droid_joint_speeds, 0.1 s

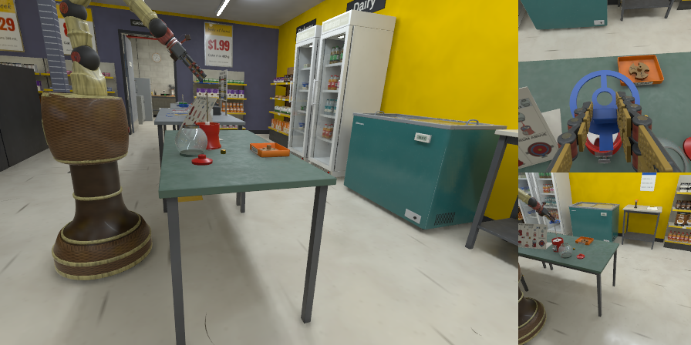R joints 36 -9 38 105 74 21 85, 576 -280 1119, 69 -8 -72, -11 -99 0, 33. Torso joints 249. Base. Camera 297 -1725 1050, 38 87 -29, 92 -39 4

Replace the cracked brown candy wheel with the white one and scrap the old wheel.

[-0.04, -0.14, 0.60, -0.22, 0.60, -0.07, -0.62, 0.83, 0.000, 0.000, 0.000, 0.00]
